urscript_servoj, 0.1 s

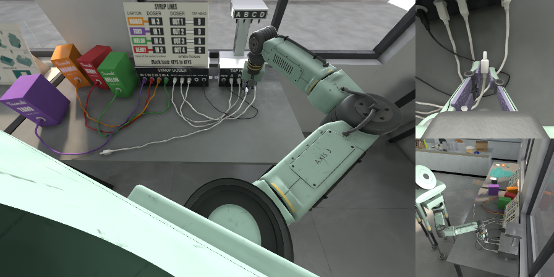R joints 37 100 -87 88 92 -84 41, 829 86 92, 20 4 -98, 19 -98 0, 15. Torso joints 608. Base. Head 24 57. Camera 220 28 544, 50 22 -84, 41 -91 0
servoj([0.6464, 1.7437, -1.5270, 1.5445, 1.6055, -1.4587, 0.7176])
rq_move(223)
set_torso([0.608])
set_base([0.000, 0.000, 0.0000])
set_head([0.4191, 0.9929])

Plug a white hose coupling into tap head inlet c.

servoj([0.5454, 1.7083, -1.5369, 1.3133, 1.6073, -1.4375, 0.4274])
rq_move(236)
set_torso([0.609])
set_base([0.000, 0.000, 0.0001])
set_head([0.4211, 0.9907])
